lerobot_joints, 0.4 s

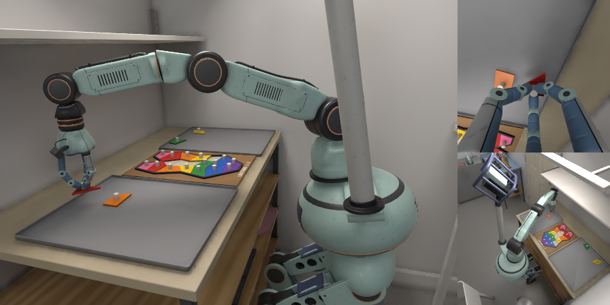R joints -27 52 37 -5 80 40, 590 304 73, 0 1 -100, 98 -22 0, 8, tips 0 -11 146, 10 6 146, -11 6 146. Torso joints 154. Base. Camera -13 917 404, 28 -90 -33, -96 -28 -4
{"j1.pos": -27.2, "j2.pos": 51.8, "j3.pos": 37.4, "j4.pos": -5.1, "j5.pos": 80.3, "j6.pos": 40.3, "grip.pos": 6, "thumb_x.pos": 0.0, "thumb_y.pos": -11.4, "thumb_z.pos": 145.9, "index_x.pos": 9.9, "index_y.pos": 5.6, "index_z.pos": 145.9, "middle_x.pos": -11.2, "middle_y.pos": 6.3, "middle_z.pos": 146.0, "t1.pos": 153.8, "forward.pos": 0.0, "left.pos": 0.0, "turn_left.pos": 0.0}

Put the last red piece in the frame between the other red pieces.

{"j1.pos": -24.1, "j2.pos": 44.6, "j3.pos": 50.4, "j4.pos": -3.9, "j5.pos": 75.0, "j6.pos": 34.2, "grip.pos": 0, "thumb_x.pos": 0.0, "thumb_y.pos": 3.9, "thumb_z.pos": 137.2, "index_x.pos": -8.1, "index_y.pos": -4.5, "index_z.pos": 133.3, "middle_x.pos": 7.8, "middle_y.pos": -4.4, "middle_z.pos": 133.3, "t1.pos": 153.8, "forward.pos": 0.1, "left.pos": -0.1, "turn_left.pos": 0.0}
